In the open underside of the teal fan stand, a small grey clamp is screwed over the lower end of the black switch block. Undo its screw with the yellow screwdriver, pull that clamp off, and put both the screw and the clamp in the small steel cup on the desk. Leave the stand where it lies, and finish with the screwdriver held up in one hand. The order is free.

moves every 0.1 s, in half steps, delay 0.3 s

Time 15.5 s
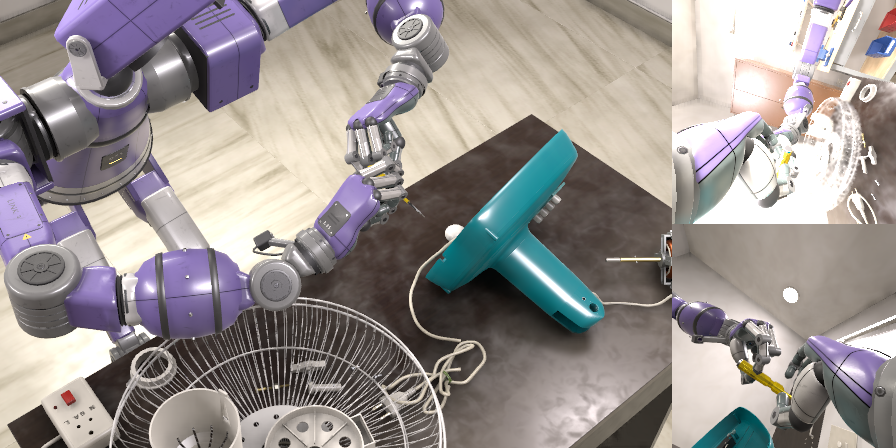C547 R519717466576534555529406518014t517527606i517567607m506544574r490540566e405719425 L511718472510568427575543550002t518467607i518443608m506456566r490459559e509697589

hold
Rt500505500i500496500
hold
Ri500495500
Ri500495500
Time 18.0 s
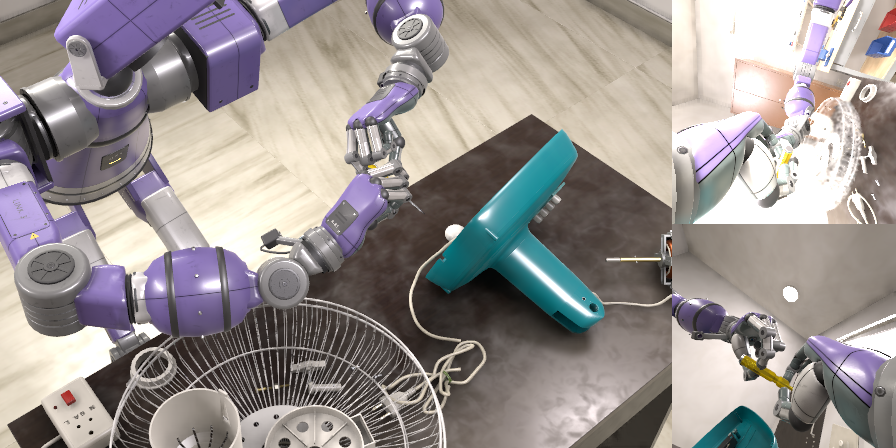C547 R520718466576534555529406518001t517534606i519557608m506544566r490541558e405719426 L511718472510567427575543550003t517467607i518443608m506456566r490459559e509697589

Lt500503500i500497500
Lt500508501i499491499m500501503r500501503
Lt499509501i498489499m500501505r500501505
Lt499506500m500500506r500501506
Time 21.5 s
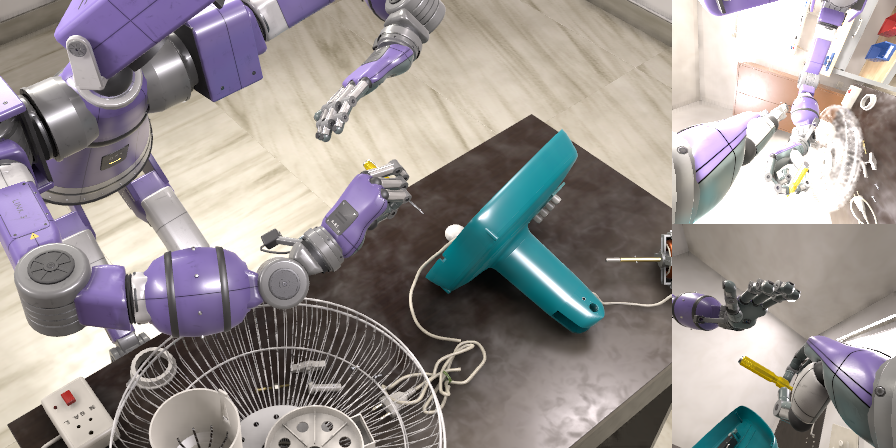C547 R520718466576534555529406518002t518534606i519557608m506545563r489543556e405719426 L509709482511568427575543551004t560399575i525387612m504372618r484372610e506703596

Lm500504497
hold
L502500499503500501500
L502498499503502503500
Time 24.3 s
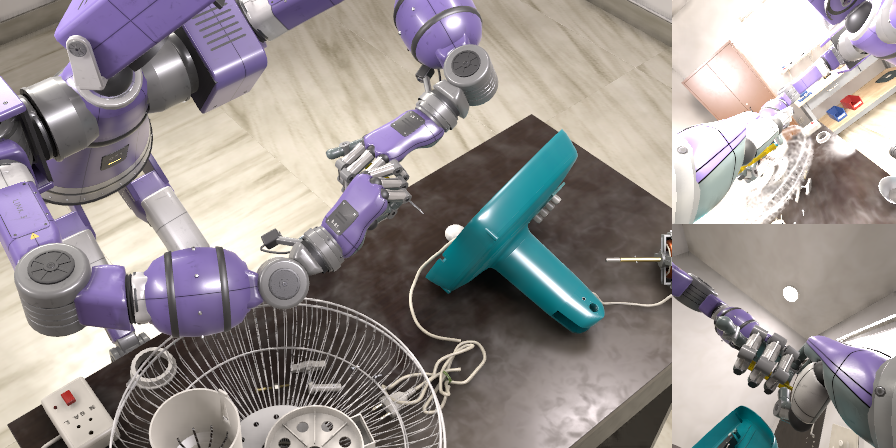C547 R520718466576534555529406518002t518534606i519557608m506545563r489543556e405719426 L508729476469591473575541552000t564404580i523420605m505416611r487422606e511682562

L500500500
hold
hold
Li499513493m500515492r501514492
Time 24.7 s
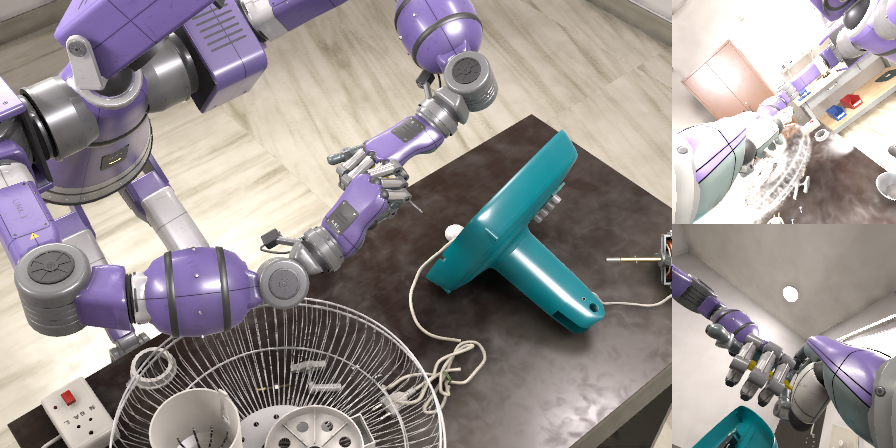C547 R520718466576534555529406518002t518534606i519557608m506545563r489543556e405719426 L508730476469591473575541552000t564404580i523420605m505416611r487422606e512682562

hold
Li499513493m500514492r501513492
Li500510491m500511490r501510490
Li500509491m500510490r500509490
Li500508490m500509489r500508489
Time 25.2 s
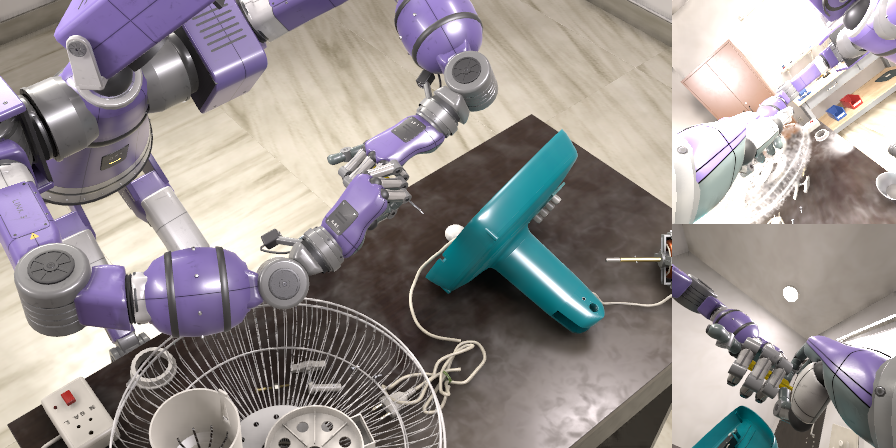C547 R520718466576534555529406518002t518534606i519557608m506545563r489543556e405719426 L508730476469591473575541552000t564404580i522433597m505431602r488436598e512682562

Li500506490m500507489r500507489
Li500506490m500507489r500506489
Li500506489m500507488r500506489
Li500506489m500507488r500506488
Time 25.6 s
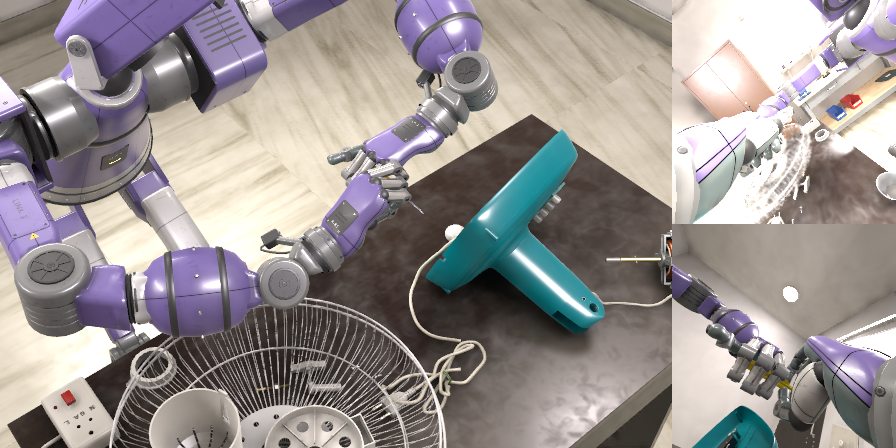C547 R520718466576534555529406518002t518534606i519557608m506545563r489543556e405719426 L508730476469591473575541552000t564404580i523443586m505442590r488446585e512682562

Li500505489m500506488r500505488
Li500499500m500499500r501500500
Lt499500500i500500499m500500499r500500499
Li500500499m500500499r500500499
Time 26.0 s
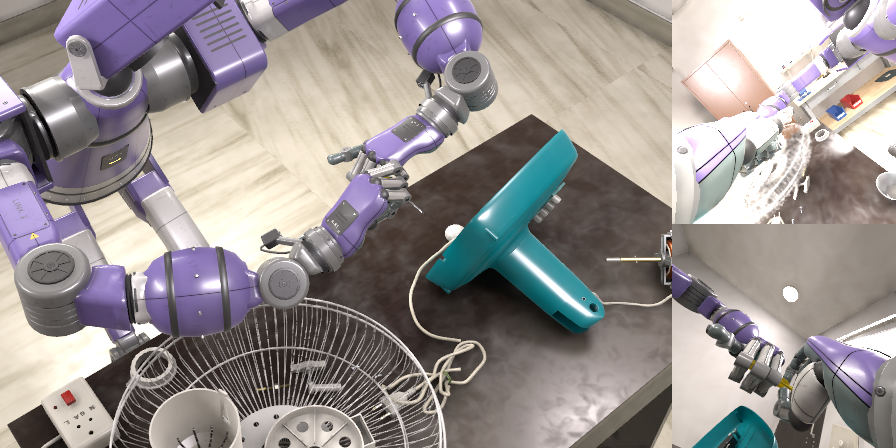C547 R520718466576534555529406518002t518534606i519557608m506545563r489543556e405719426 L508730476469591473575541552000t564404580i522450571m505451573r488454569e512682562

Lt498499500i500500498m500500497r499500498
Lt497498499i500500497m500500497r500500498
Lt496498499i500500497m500500497r500500498
Li500500496m500500496r500500497
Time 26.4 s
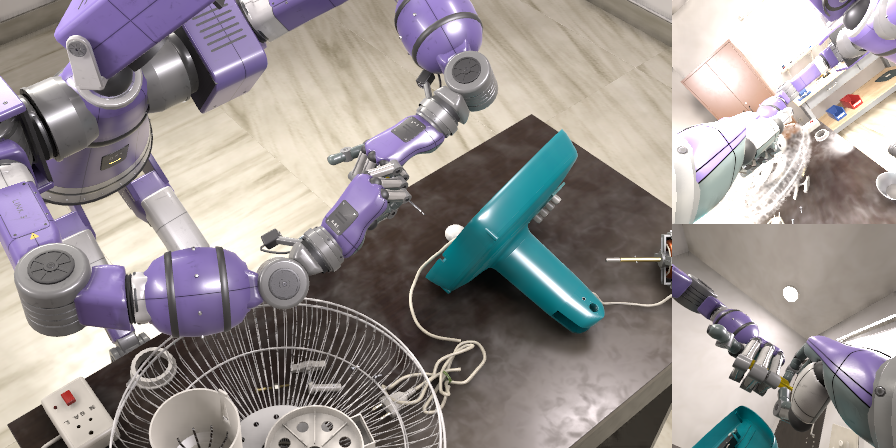C547 R520718466576534555529406518002t518534606i519557608m506545563r489543556e405719426 L508730476469591473575541552000t563404580i522450571m505450573r488453569e512682562

Lt497499499i500500496m500500496r500500497
Lt497499499m500500496r500500497
Lt496499499i500500497m500500496r500500497
Rt500502499i501497498 Li500500497m500500496r500500497
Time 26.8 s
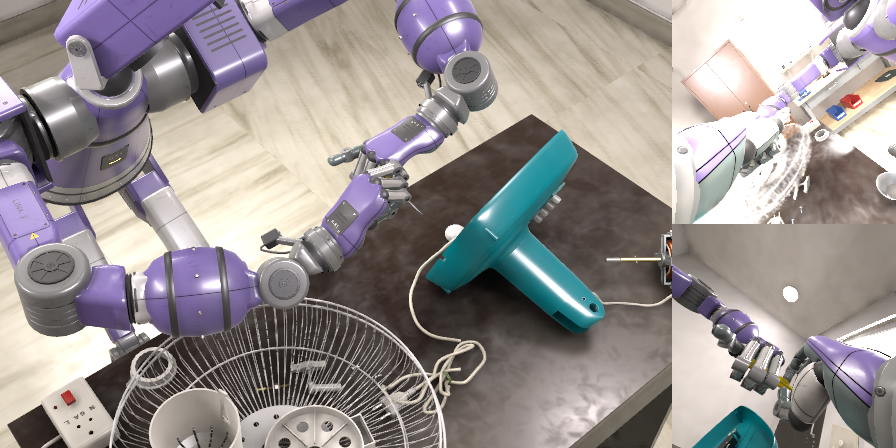C547 R520718466576534555529406518002t518534606i519557608m506545563r489543556e405719426 L508730476469591473575541552000t559402579i522450567m505450569r488453566e512682562

Rt499500500i500499500 Li501500497m500500496r500500497
Rt500499500i500501500 Lt499499500i501500497m500499496r500500497
Rt500498500i500502500 Li500499497r500500497
Rt500497500i500502499 Li500499497m500499496
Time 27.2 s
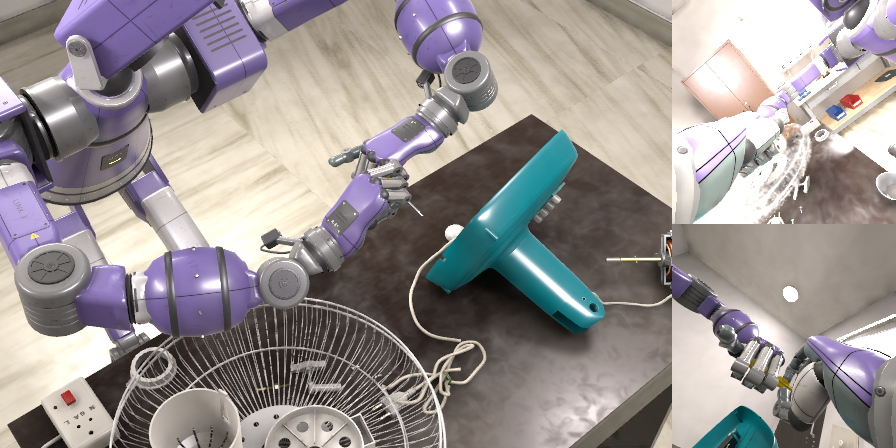C547 R520718467576534555529406518003t518533607i519558608m506545563r489543556e405719426 L508730476469591473575541552000t555400578i523451564m505451564r488452562e512682562

Rt500497500i500503499 Li500499497r500499497
Rt500493500i499509500m500499504r500499504 Li500499497m500499496r500499497
Rt499495499m500498507r500499505 Li500499497m500499496
Ri499506500m500498508r500499505 Li500499497r499499497
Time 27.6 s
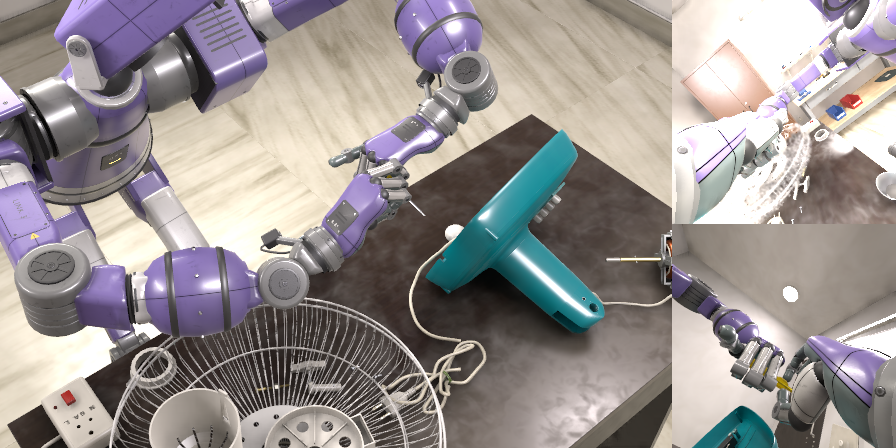C547 R520718466576534555529406518008t518530607i519561607m506545563r489543556e405719426 L508730476469591473575541552000t554400578i523451561m505452561r488453560e512682562

Rt499499500m500500506r501499505 Li500499497m500499496
Rm500501505r501499505 Li500499497r500499497
Lm500499496r500499497
Rr500499503 Li501499497r500499497
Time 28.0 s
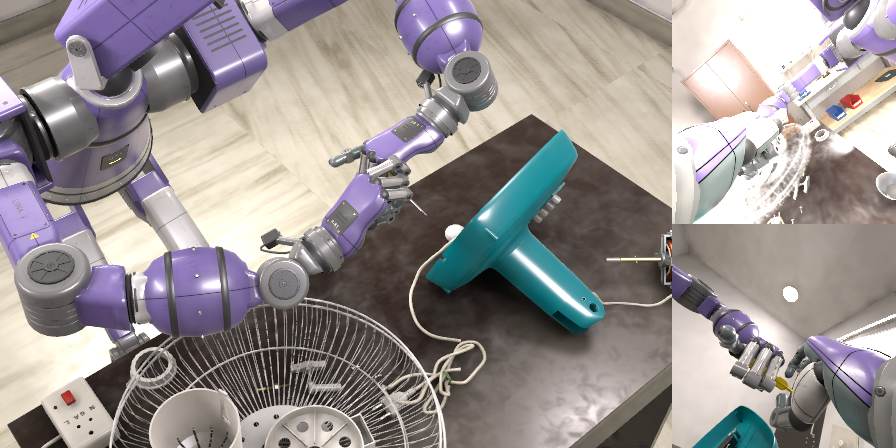C547 R520718466576534555529406518015t517525606i517568607m506543571r490541562e405719426 L508730476469591473575541552000t554400578i523453559m505453558r487454559e512682562

Lm500499496r500499497
R497498499 Lr500499497
R494496496 Li500498498m500498496r500499497
R488494488 Lm500498497r500499497
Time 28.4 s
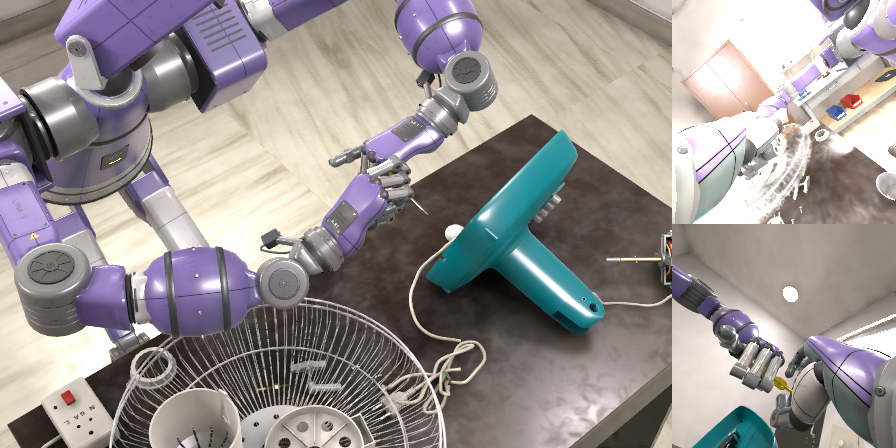C547 R520718466576534555529406518016t517525606i517568607m506544574r490540566e405719426 L508730476469591473575541552000t554400578i523454557m505455555r488455556e512682562

R482492480 Lr500499497
R480490467
R484488450 Lr500499497
R492490440
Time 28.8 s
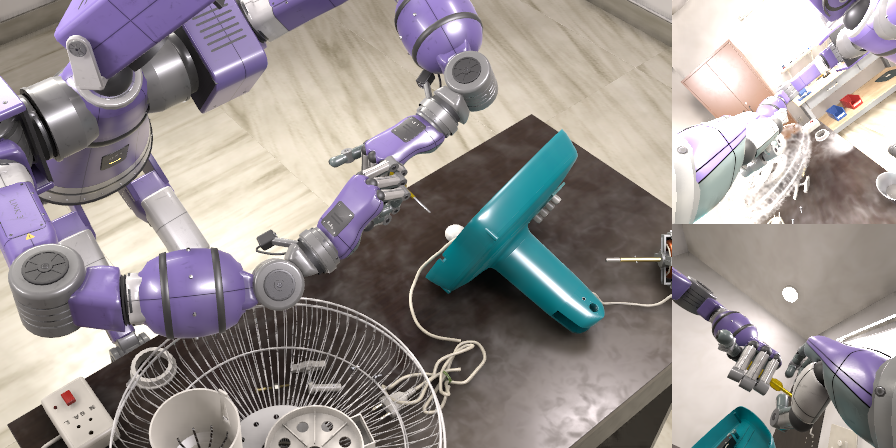C547 R517717464577534555529406518016t517525606i517568607m506544574r490540566e403718424 L508730476469591473575541552000t554400578i523454556m505455553r488456554e512682562

R502492433 Lr499499497
R508496441
R507498459 Lr500499497
R505500478
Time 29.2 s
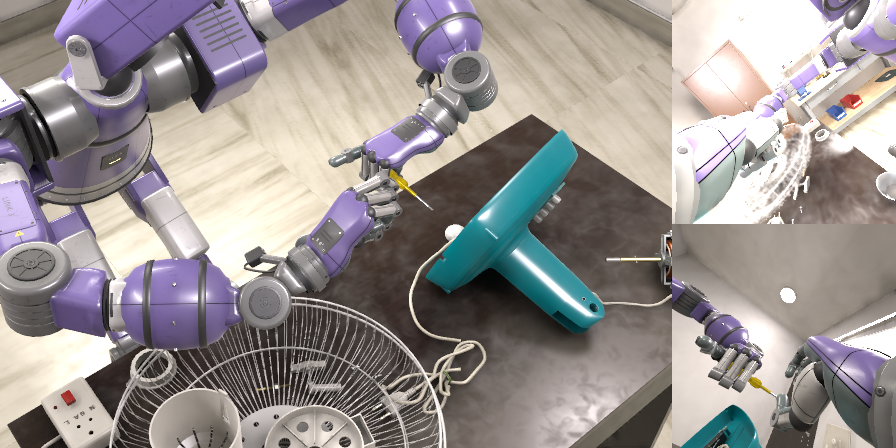C547 R516714450576534555529406518016t517525606i517568607m506544574r490540566e401715423 L508730476469591473575541552000t554400578i523454556m505455553r488457552e512682562

R502498490
R501500497 Lr500499497
hold
hold
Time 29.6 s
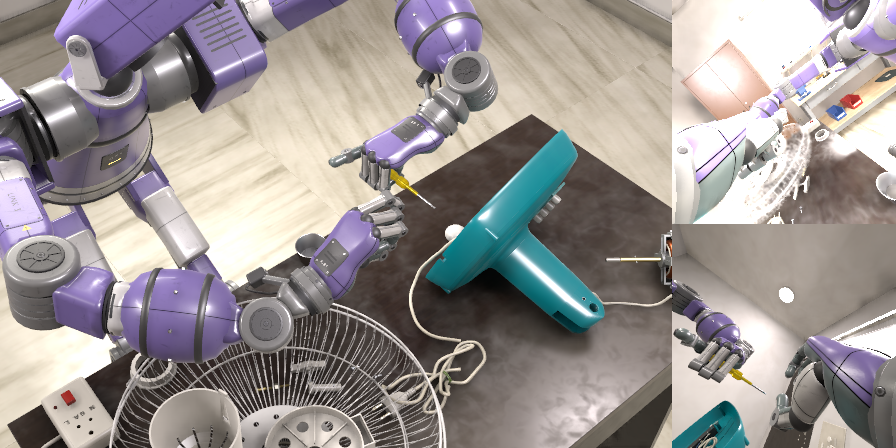C547 R516714446576534555529406518016t517525606i517568607m506544574r490540566e403714425 L508730476469591473575541552000t554400578i523454556m505455553r488457551e512682562

L503506512502498504500r499498497
L506512528504496505500
L509518549506494508500
L514526568508490512500r500498497
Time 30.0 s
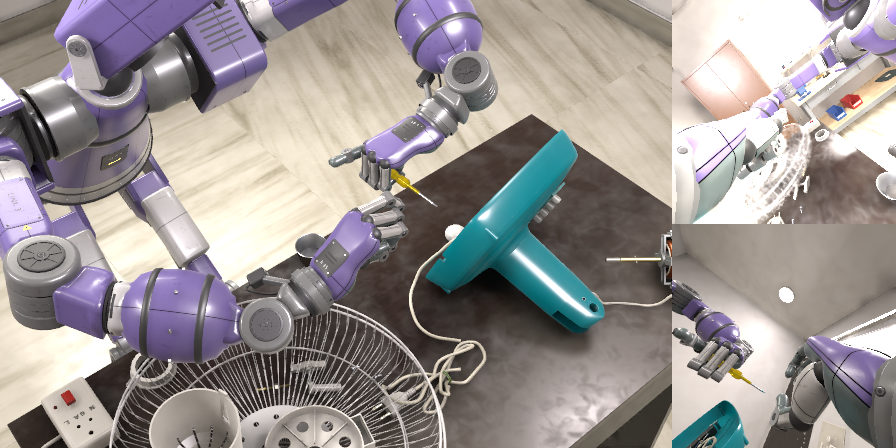C547 R516714446576534555529406518016t517525606i517568607m506544574r490540566e403714424 L508731477468591474574542553000t554400578i523454556m505456553r488457549e512682563

L518534586509488514500
L520540601509486515500e494560591
L519540603510486517500
L518540602510488517500
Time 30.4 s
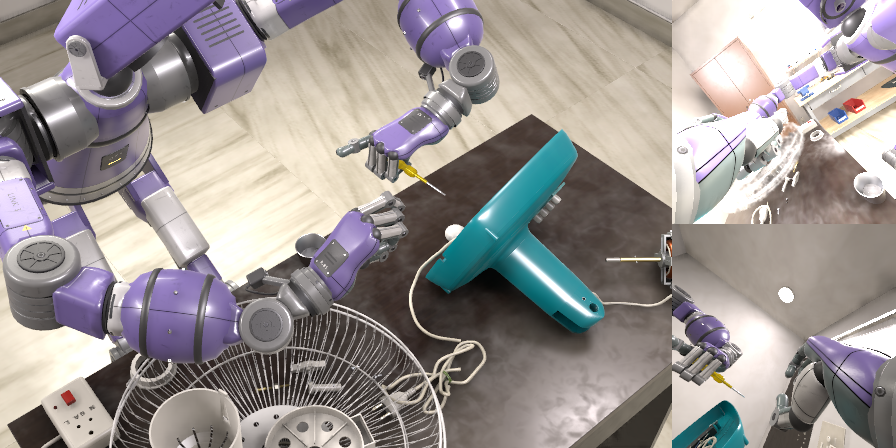C547 R516714446576534555529406518016t517525606i517568607m506544574r490540566e403714424 L511737493462589476565545561000t554400578i523454556m505456552r487458548e512688575

R503500507499502498500 L517540594510488517500e477552566
R507502515498502496500 L514536584511490515500e476504540
R510504522495502494500 L518536582510490513500
R517506541490502487500 L524542581510490513500
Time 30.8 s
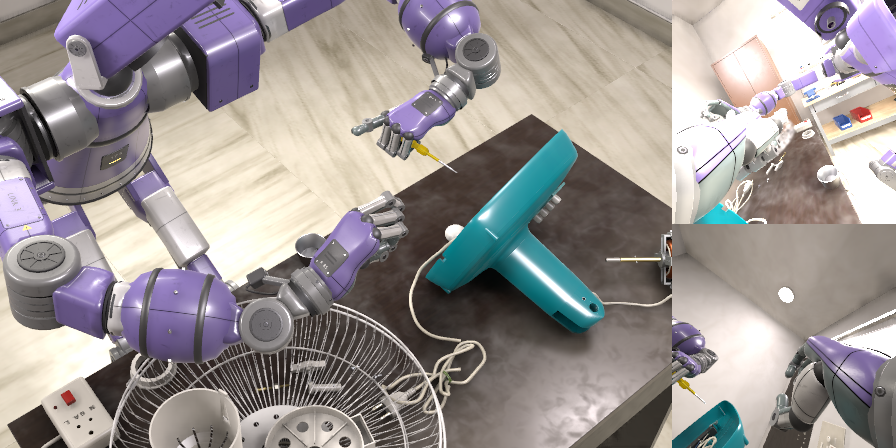C547 R517714447577534554528406519016t517525606i517568607m506544574r490540566e403714424 L515746514453585477553548570000t554400578i523454556m505456552r488458548e508703593

R525510559485504483500 L534552573510492513500
R534512574483506477500 L548564555507494510500
R540514576481506473500 L555570529504496505500
R545520578480506472500 L561570507
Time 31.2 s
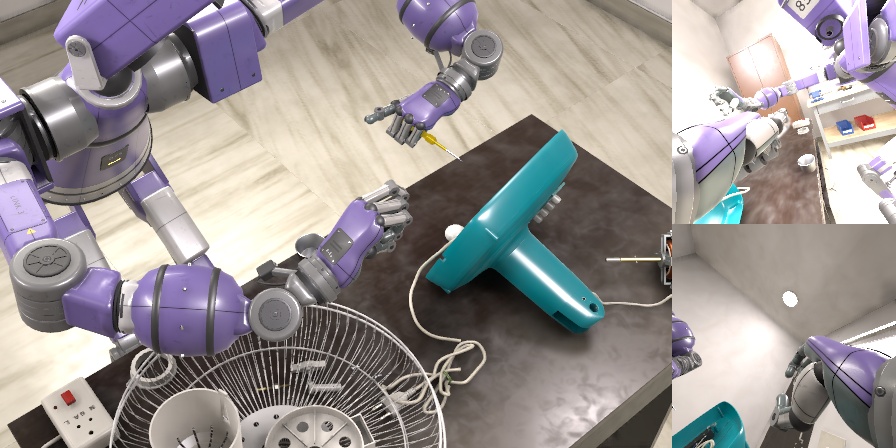C547 R521716456582530549519405526016t517525606i517568607m506544574r490540566e406718426 L520755530447582478543548576000t554400578i523454556m505456552r488458548e505701597

R548522570479508474500 L558562493e510658473
R554526565479508474500e561530556 L549550486502498499500
R556528560481506473500e564524567 L534532482
R551528553482506475500 L520516486502500499500
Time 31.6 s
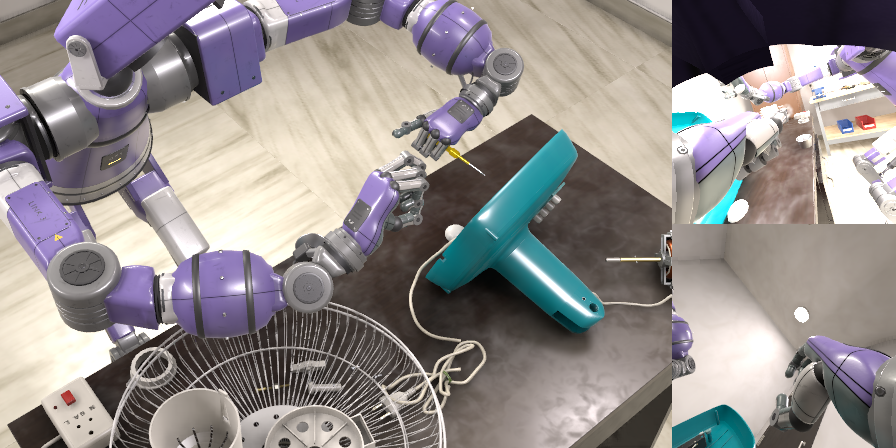C547 R530719470588521542504408538016t517525606i517568607m506544574r490540566e416727433 L531768531446581478541548577000t554400578i523454556m505456552r488458548e509728594

R541524541484506481500 L512506492
R529516529490504487500
R518510516495502494500 L502500499
hold
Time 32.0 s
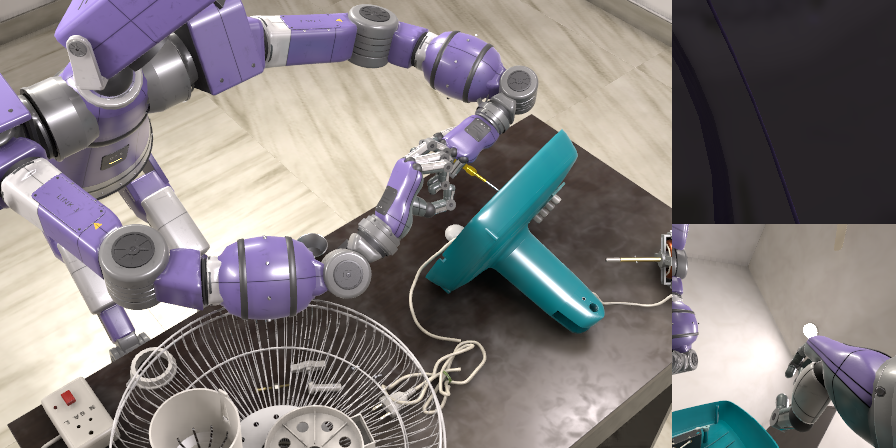C547 R541724482593510536490414550016t517525606i517568607m506544574r490540566e428732448 L536773528445581479541548578000t554400578i523454556m505456552r488458548e511738586

hold
R499500498500500500500
hold
hold
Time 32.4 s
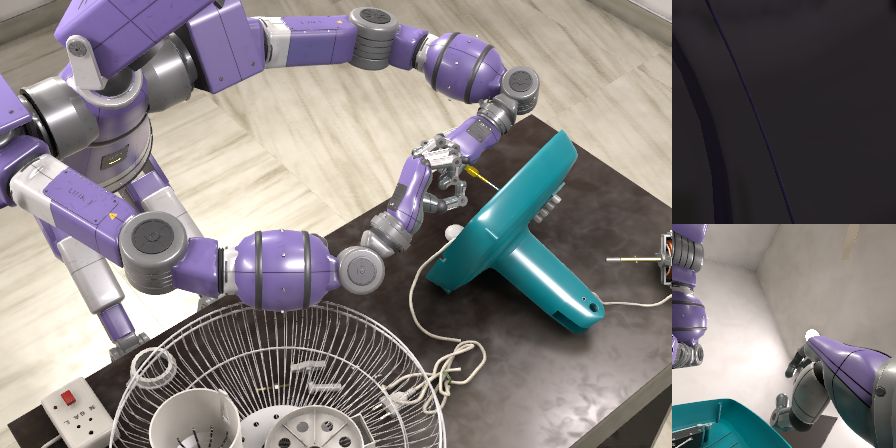C547 R544725484593508536487416552016t517525606i517568607m506544574r490540566e431732452 L536773528446581479541548578000t554400578i523454556m505456552r488458548e511738586

R498502501502500504500
R496504502506500508500
R494506501511498515500
R490510502514498520500
R486514502516498526500
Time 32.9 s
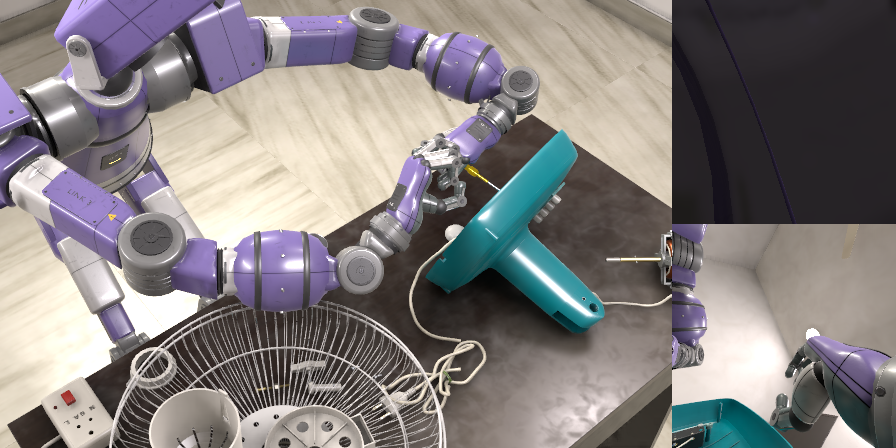C547 R543726484593511536491414550016t517525606i517568607m506544574r490540566e430733451 L536773528446581479541548578000t554400578i523454556m505456552r488458548e511738586

R484516503519498531500
R483516501520500535500
R484516503520500533500
R484518503518500534500
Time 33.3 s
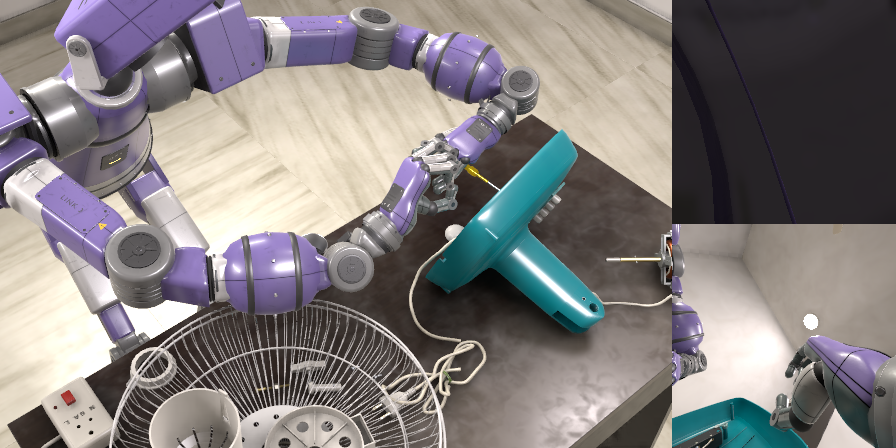C547 R540730484589525539509408538016t517525606i517568607m506544574r490540566e426733445 L536773528446581479541548578000t554400578i523454556m505456552r488458548e511738586

R486518502516502534500
R484518503516504534500
R484516503516504534500
R485518500514504535500
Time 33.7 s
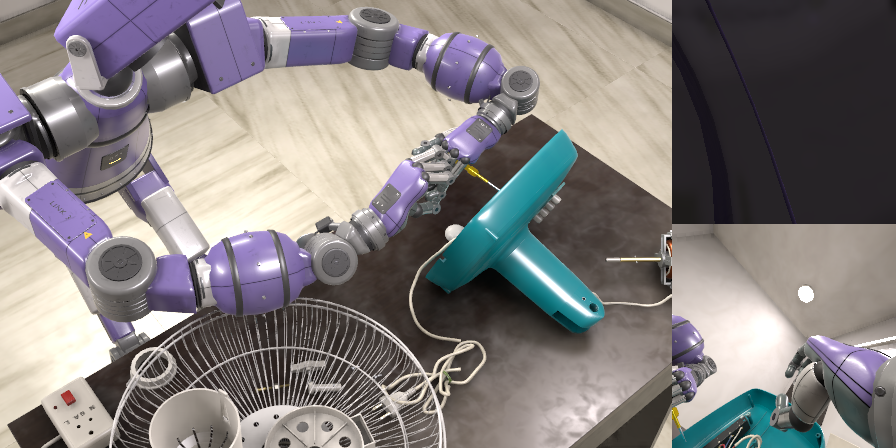C547 R536734485581541543532409526016t517525606i517568607m506544574r490540566e421732439 L536773528446581479541548578000t554400578i523454556m505456552r488458548e511738586

R485518500513506534500
R486518502512506536500
R484518503512508536500
R485518500511508534500
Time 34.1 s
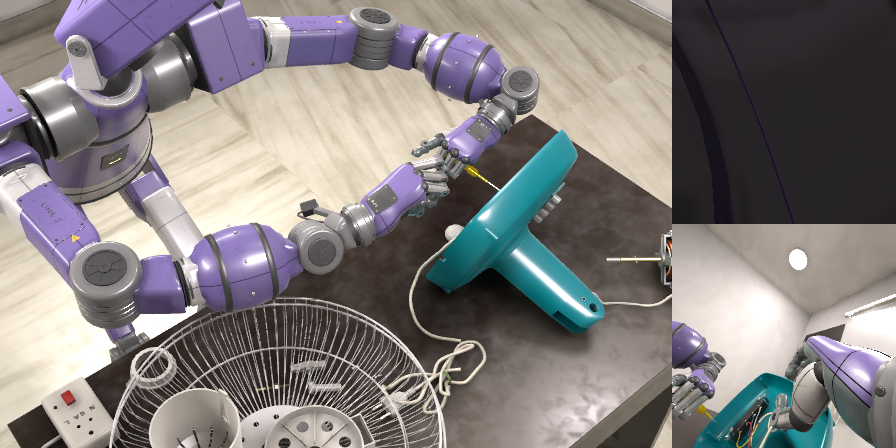C547 R533739486570555545556418514016t517525606i517568607m506544574r490540566e417730435 L536773528446581479541548578000t554400578i523454556m505456552r488458548e511738586

R486520502511510534500
R486518502510512535500
R484520503508512536500
R485518500508512536500
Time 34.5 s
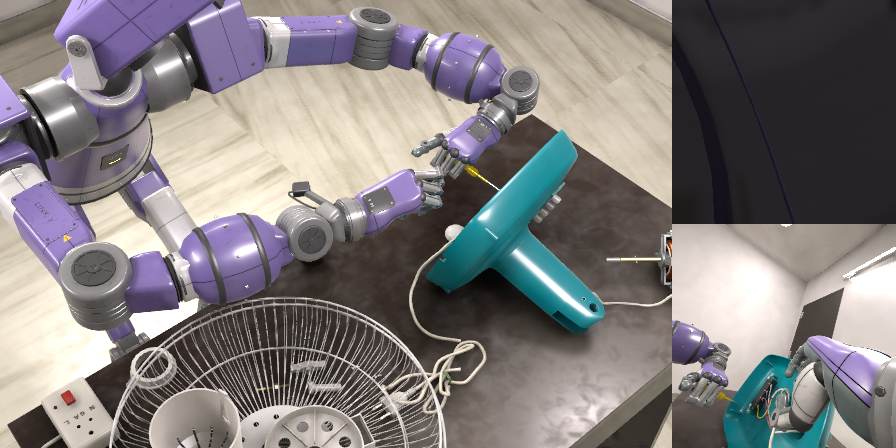C547 R529743486557568546576435503016t517525606i517568607m506544574r490540566e415728433 L536773528446581479541548578000t554400578i523454556m505456552r488458548e511738586

R486518502507514534500
R486520502507514534500
R486520502505516535500
R487520500505518535500e512468508
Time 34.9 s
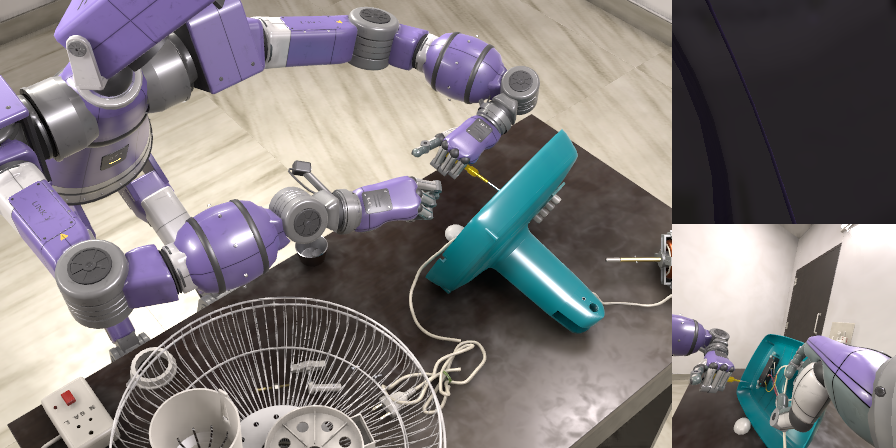C547 R525748487542578546590457491016t517525606i517568607m506544574r490540566e416725433 L536773528446581479541548578000t554400578i523454556m505456552r488458548e511738586

R487520501504518533500
R487520500503518534500
R487520500503520534500
R487520500502522532500
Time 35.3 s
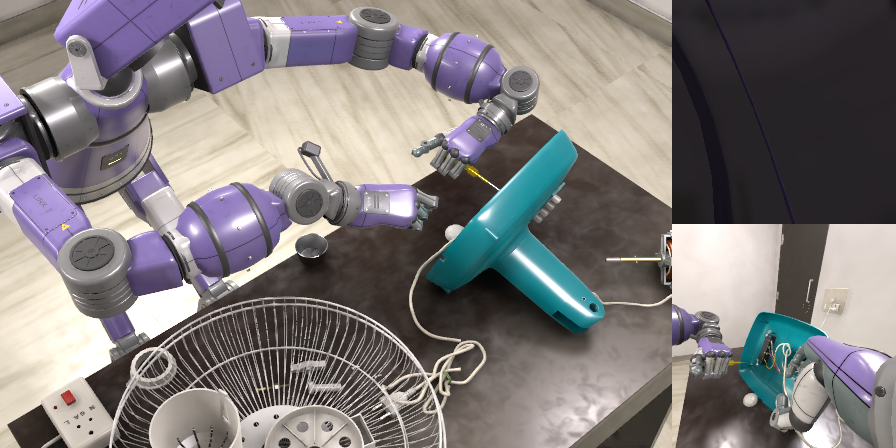C547 R522753487527585545596481477016t517525606i517568607m506544574r490540566e418720435 L536773528446581479541548578000t554400578i523454556m505456552r488458548e511738586

R487520500504522531500
R487518500504522531500
R488518499501522530500
R488520499501522530500
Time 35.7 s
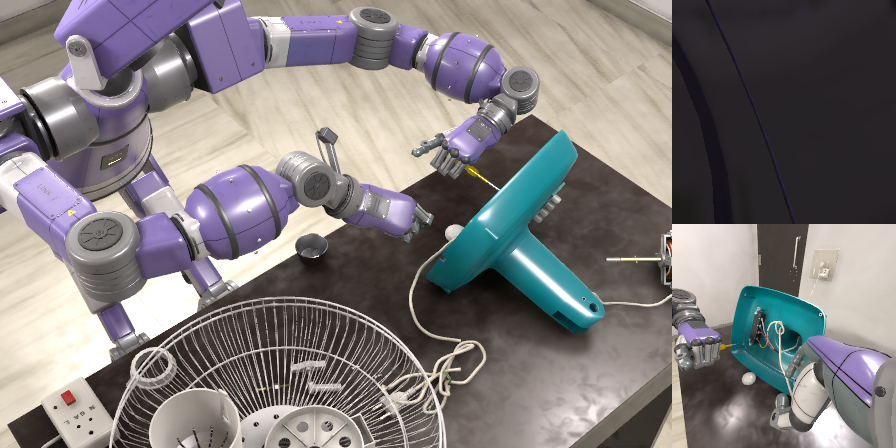C547 R518757486513589544592505462016t517525606i517568607m506544574r490540566e422716438 L536773528446581479541548578000t554400578i523454556m505456552r488458548e511738586

R490520498503524530500
R490520498502526528500
R491520500502526528500
R493520499502526528500
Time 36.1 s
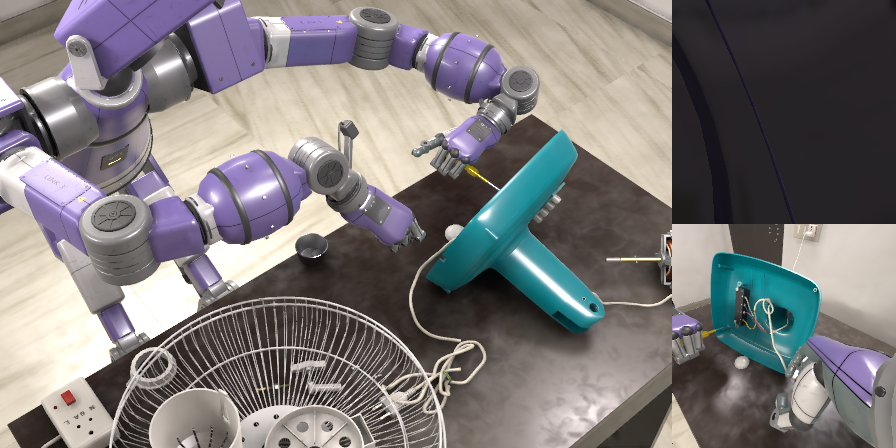C547 R515761486502589545583523449016t517525606i517568607m506544574r490540566e426713443 L536773528446581479541548578000t554400578i523454556m505456552r488458548e511738586

R495520498504526527500
R493518499504528527500
R493518499505528526500
R496516500504524522500
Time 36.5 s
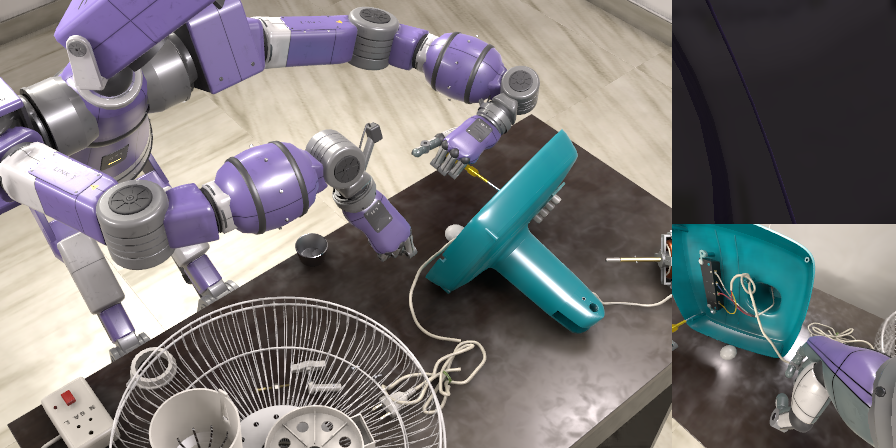C547 R513765486493588547565540435016t517525606i517568607m506544574r490540566e431713449 L536773528446581479541548578000t554400578i523454556m505456552r488458548e511738586

R496514500504520518500
R496510500502516514500
R497508499502510508500
R499504498500504504500
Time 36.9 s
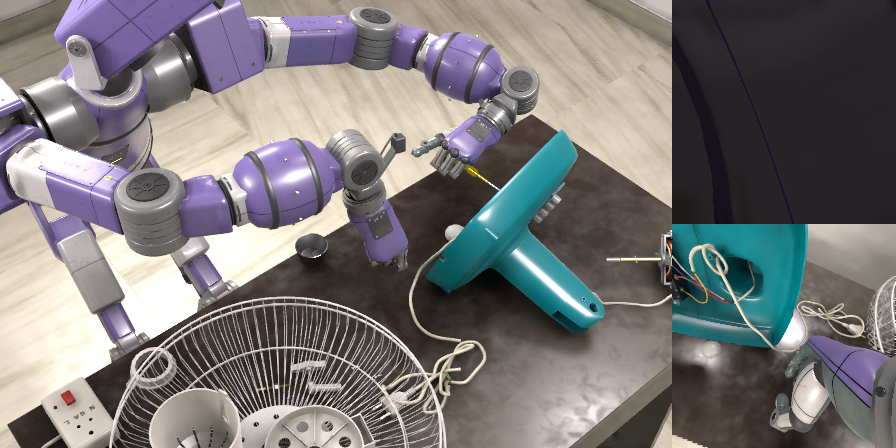C547 R512768486488584552544552427016t517525606i517568607m506544574r490540566e435714455 L536773528446581479541548578000t554400578i523454556m505456552r488458548e511738586

hold
hold
hold
R498498505505502502500 L503502497502502499500
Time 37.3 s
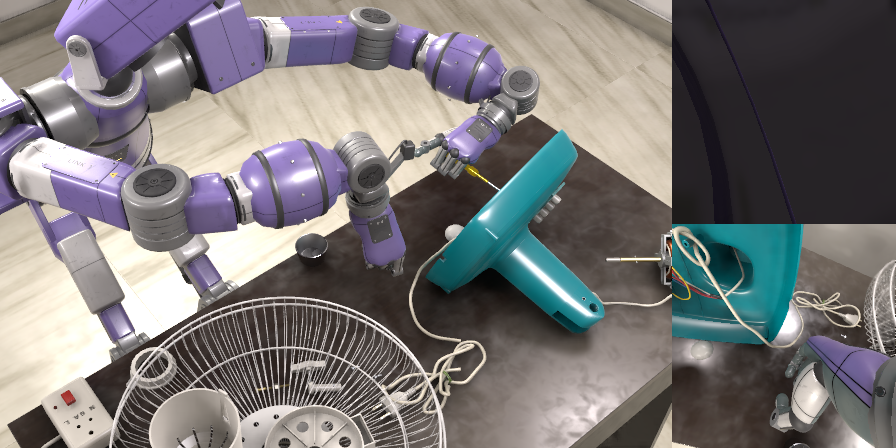C547 R511769486486584553538554425016t517525606i517568607m506544574r490540566e436714457 L536773528446581479541548578000t554400578i523454556m505456552r488458548e511738586

R495496513509506505500 L505506496504504498500
R493494523514510507500 L508510494503506497500
R490492531520514510500 L510510493502508495500
R486492533524518513500 L511510490505508496500
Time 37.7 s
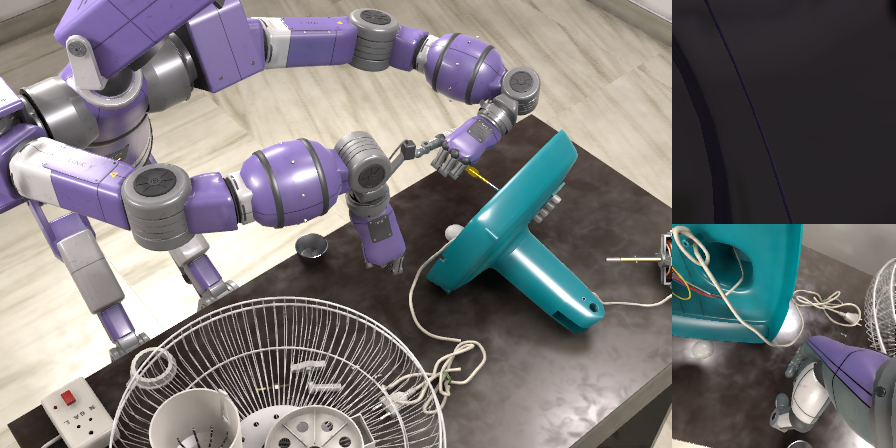C547 R511769487486582556536557426016t517525606i517568607m506544574r490540566e436715457 L537773528446582481543546578000t554400578i523454556m505456552r488458548e511739584

R486492533523516511500 L509508491505506496500
R488494527519512509500 L507506492
R494496516511508506500 L505504496
R497498508506504504500
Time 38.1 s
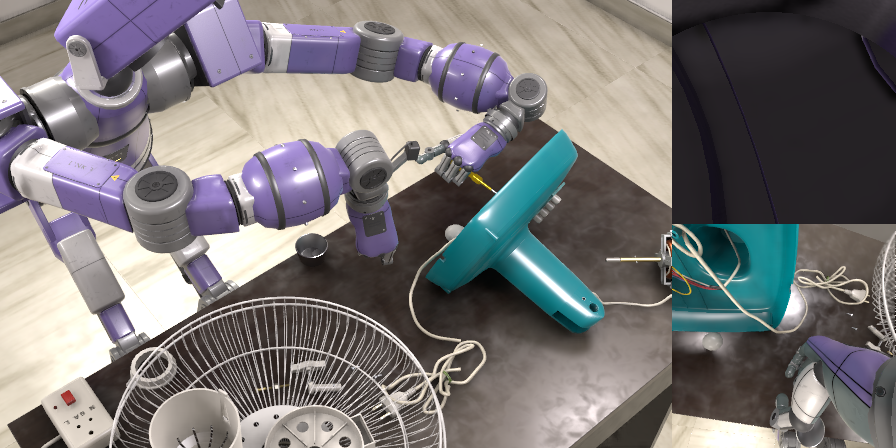C547 R509767495487571570522571433016t517525606i517568607m506544574r490540566e436717457 L539775526448584485548543576000t554400578i523454556m505456552r488458548e513741578

hold
hold
hold
L501500502504504498500
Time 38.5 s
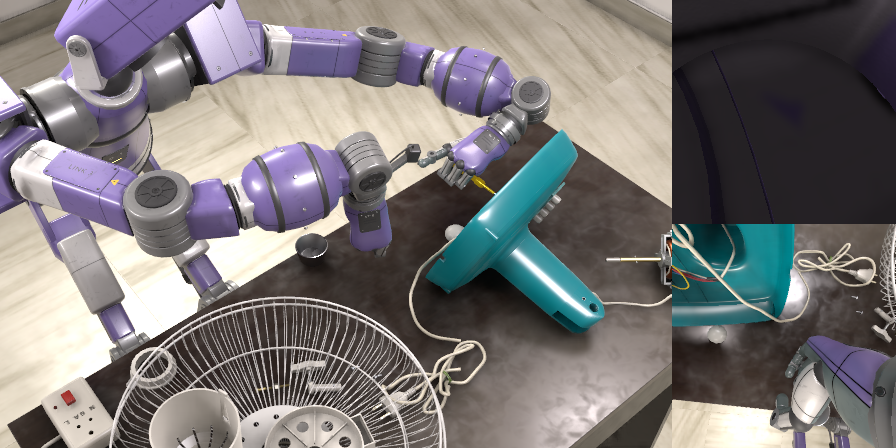C547 R508766497488566574518575436016t517525606i517568607m506544574r490540566e436718457 L540776526448584486548543576000t554400578i523454556m505456552r488458548e513741577

L502500504506506495500
L505502506511508490500
L505504511517512485500
L508504512522516481500
L510502511523516478500e508478494
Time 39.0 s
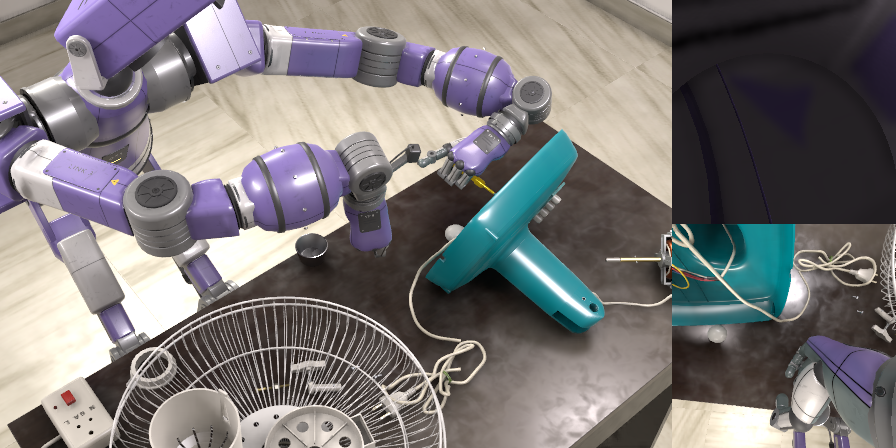C547 R508766497488566574518575436016t517525606i517568607m506544574r490540566e436718457 L540776527451587492553537576000t554400578i523454556m505456552r488458548e514741576

L508502512522514481500
L508502512521512484500
L506502508515508489500
L503500503510506493500
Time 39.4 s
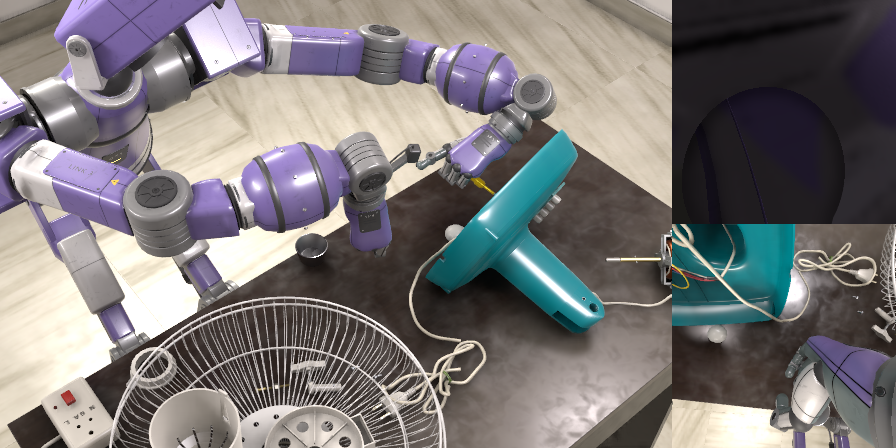C547 R508766497488566574518575436016t517525606i517568607m506544574r490540566e436717457 L542777530464593511565517574000t554400578i523454556m505456552r488458548e515737575

hold
L500500500
hold
hold
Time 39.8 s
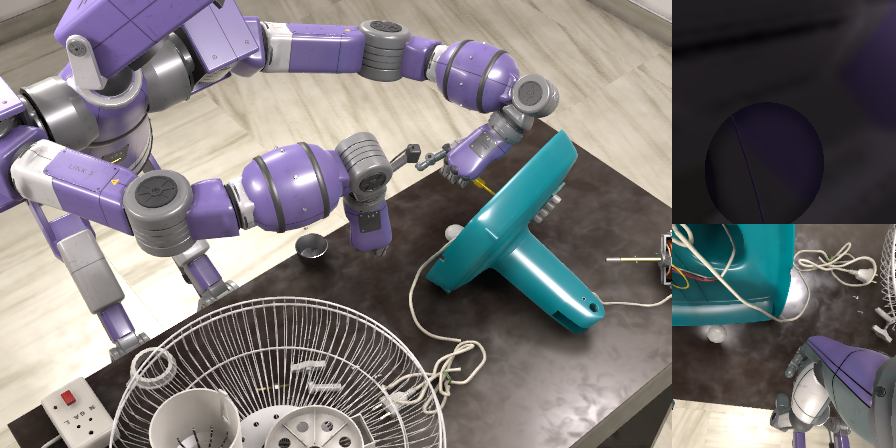C547 R508766497488566574518575436016t517525606i517568607m506544574r490540566e436717457 L543778532470593520569507572000t554400578i523454556m505456552r488458548e516736573

L502500499
L505500497
Le503492497
L504502498
L504502498
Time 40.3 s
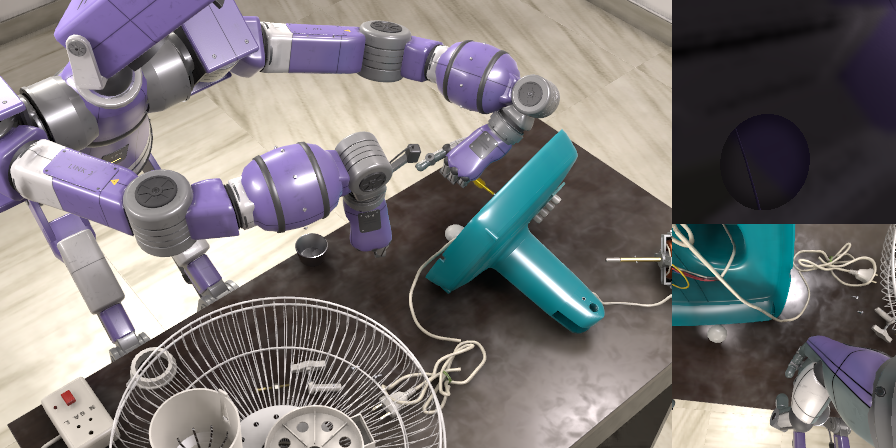C547 R508766497488566574518575436016t517525606i517568607m506544574r490540566e436717457 L544778531470593520569507572000t554400578i523454556m505456552r488458548e516736573

Le502492499
L502500499
L502500499
L501502497
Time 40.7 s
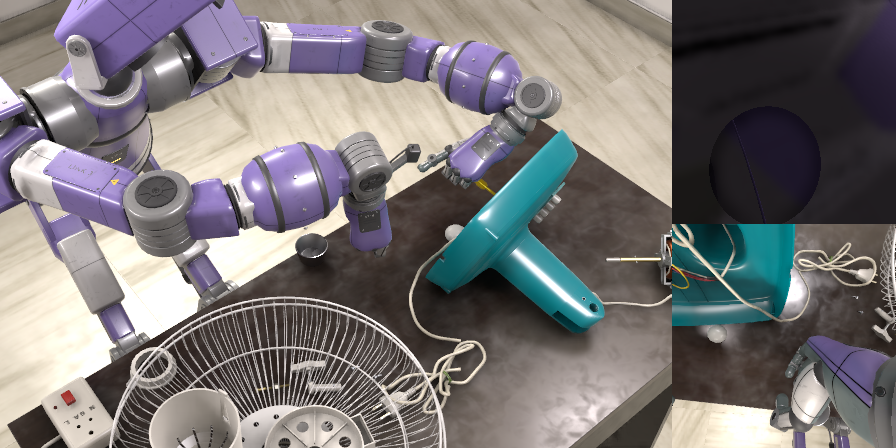C547 R508766497488566574518575436016t517525606i517568607m506544574r490540566e436718457 L545778531470593520569507572000t554400578i523454556m505456552r488458547e516735572

hold
hold
L502500499
hold
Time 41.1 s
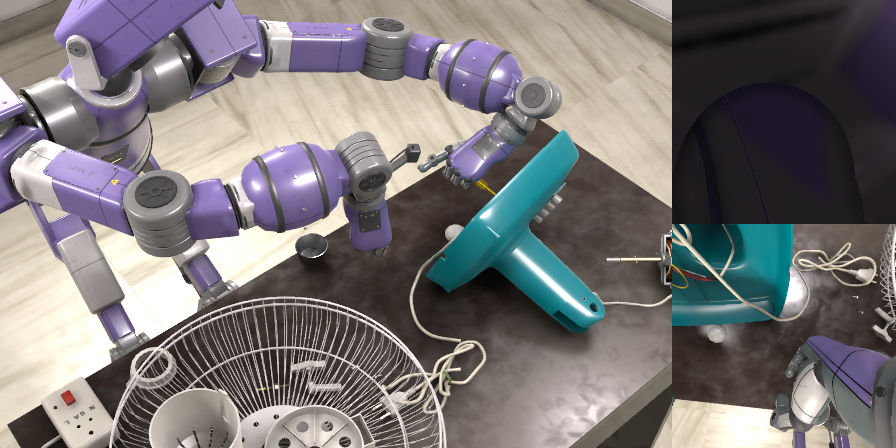C547 R508766497488566574518575436016t517525606i517568607m506544574r490540566e436718457 L545778531470593520569507572000t554400578i523454556m505456552r488458547e517734572

hold
hold
hold
hold
hold
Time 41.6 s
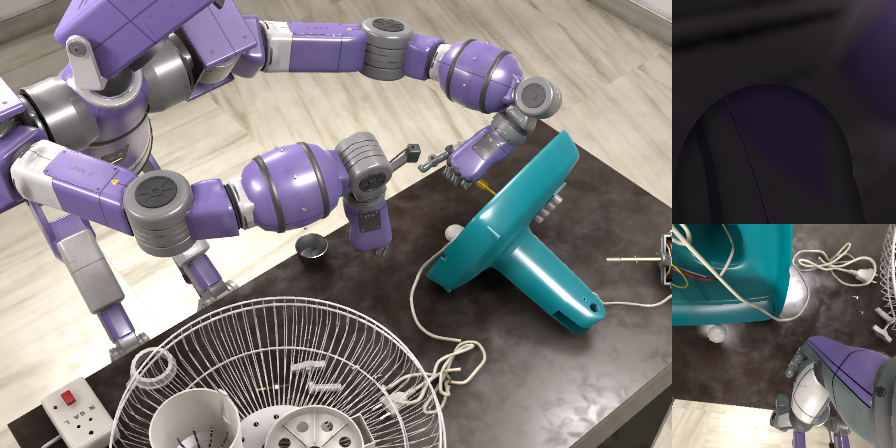C547 R508766497488566574518575436016t517525606i517568607m506544574r490540566e436718457 L545778531470593520569507572000t554400578i523454556m505456552r488458547e517734572

L500500500
L498500501
hold
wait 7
L498500501
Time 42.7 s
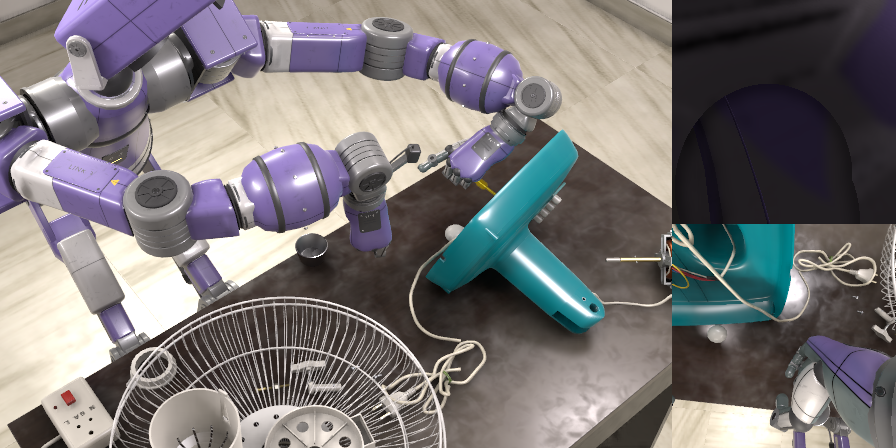C547 R508766497488566574518575436016t517525606i517568607m506544574r490540566e436718457 L545778531470593520569507572000t554400578i523454556m505456552r488458547e517734573

hold
L500500500
hold
L501502497
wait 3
